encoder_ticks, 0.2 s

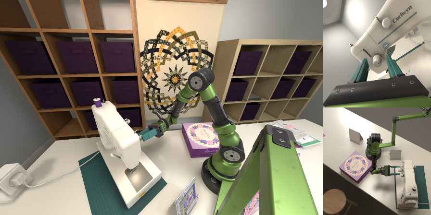R joints -10 27 -19 130 56 119 14, 347 179 211, 16 99 0, 86 -14 -49, 52. Camera 36 428 575, 54 -70 -47, -79 -61 0
1929,2358,1832,3526,2683,3405,2203,52

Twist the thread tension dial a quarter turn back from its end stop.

1917,2358,1829,3525,2695,3399,2229,52
